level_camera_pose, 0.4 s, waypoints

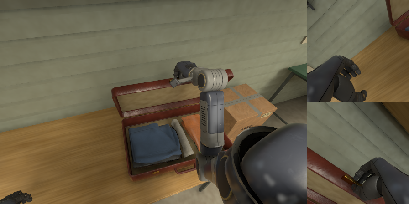R 112 395 532, -11 89 44, -22 -45 86, 4, tips 16 39 123, 21 57 125, 4 58 125, -13 58 122, -27 55 109. L -422 588 72, -7 97 25, 26 26 -93, 42, tips 15 -18 124, 21 -75 125, 4 -76 125, -12 -76 121, -27 -78 109. Base. Head -27 46. Camera 1669, 0 72 70, 100 0 0
R528599383489589544478455586004t500500500i500500500m500500500r500500500l500500500 L394647268493597525526526407042t500500500i500500500m500500500r500500500l500500500 B500500500 E500500

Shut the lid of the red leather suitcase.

R528599382488589545478454586000t501512496i499494498m500497499r500498499 Lr500499500l500500499
